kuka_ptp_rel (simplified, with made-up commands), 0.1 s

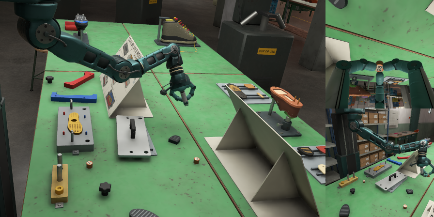R joints -27 55 53 -36 -103 -57, 672 219 127, 42 16 -89, 8 97 22, 16, tips 0 -17 136, 14 8 136, -14 8 136. Torso joints 709. Base. Camera 208 -1069 746, 24 86 -44, 97 -21 11

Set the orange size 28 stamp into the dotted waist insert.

PTP_REL {A1 -0.25, A2 -3.02, A3 4.88, A4 -1.85, A5 5.59, A6 -10.00}
GRIP(1.6)
